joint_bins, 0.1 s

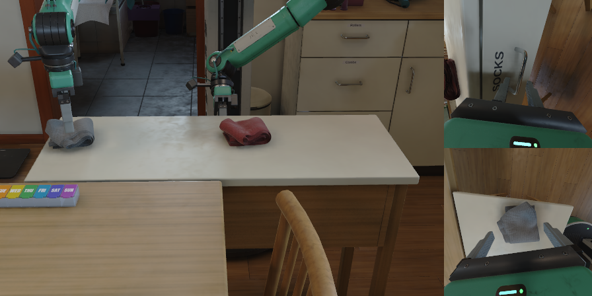R joints 52 38 -46 50 57 -84 80, 705 -493 868, 0 0 -100, -98 -20 0, 110. L joints 59 -4 -125 73 13 -67 29, 542 -102 722, 71 -5 -71, -70 5 -71, 36. Torso joints 753. Base. Camera 1827 -264 1377, -87 11 -48, 12 99 1

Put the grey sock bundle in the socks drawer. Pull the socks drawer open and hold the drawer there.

127 126 128 124 127 132 126 255 127 127 128 123 128 131 127 84 128 128 128 128
